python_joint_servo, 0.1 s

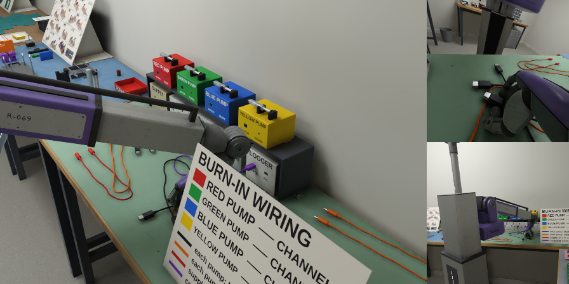R joints -3 71 221 0 -113 -149, 580 0 796, -12 -32 -94, -94 35 0, 9, tips 18 27 103, 18 67 104, 6 36 86, -9 31 79, -18 32 70. Torso joints 704. Base. Camera 483 -861 1530, 16 84 -51, 98 -20 -1
arm.servo_j([-0.057, 1.244, 0.221, -0.007, -1.967, -2.605])
arm.gripper.move(0.009)
arm.move_thumb(0.018, 0.027, 0.103)
arm.move_index(0.018, 0.067, 0.104)
arm.move_middle(0.006, 0.036, 0.086)
arm.move_ring(-0.009, 0.031, 0.079)
arm.move_little(-0.018, 0.032, 0.070)
torso.move(0.704)
base.move(0.000, 0.000, 0.000)

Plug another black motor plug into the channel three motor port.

arm.servo_j([-0.057, 1.240, 0.222, -0.006, -1.961, -2.606])
arm.gripper.move(0.006)
arm.move_thumb(0.018, 0.030, 0.104)
arm.move_index(0.018, 0.065, 0.105)
arm.move_ring(-0.009, 0.031, 0.078)
arm.move_little(-0.018, 0.033, 0.070)
